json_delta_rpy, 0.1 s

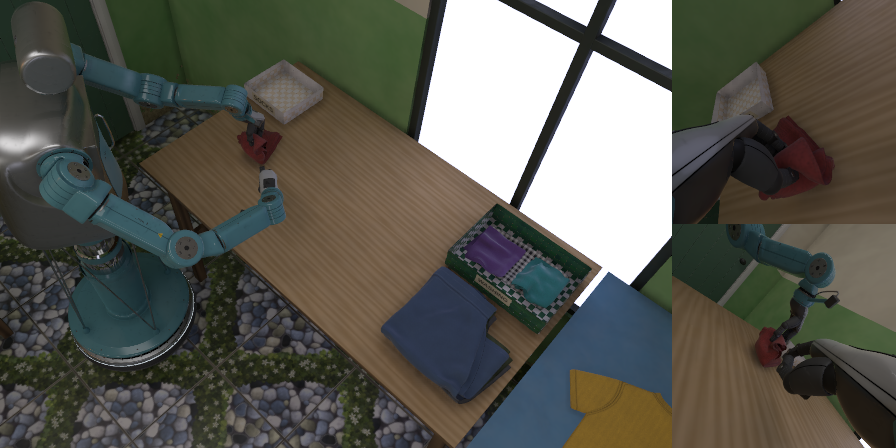R 556 -113 72, 12 42 -90, 24 87 44, 0, tips 33 78 94, 29 110 122, 6 40 64. L 568 91 76, -19 -19 -96, -70 -66 27, 10, tips 16 -36 124, 21 -61 125, 5 -61 125. Base. Camera 304 -1265 1538, 22 53 -82, 94 -35 3

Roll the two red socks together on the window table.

{"left": {"position": {"x": 2.6, "y": 1.9, "z": -2.5}, "rotation": {"roll": -1.0, "pitch": 1.4, "yaw": 0.9}, "grip": 0.00}}
